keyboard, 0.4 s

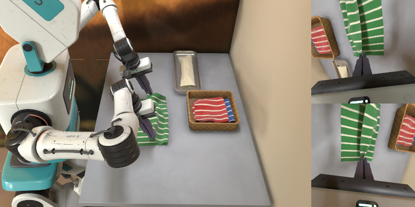R -15 885 770, 36 93 7, 93 -36 0, 3. L -28 879 1013, 37 93 7, -93 37 1, 2. Base. Camera 938, 0 68 73, 100 0 0

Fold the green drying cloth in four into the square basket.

R> a18 f11 l2 x1 L> a24 f16 w1 x2
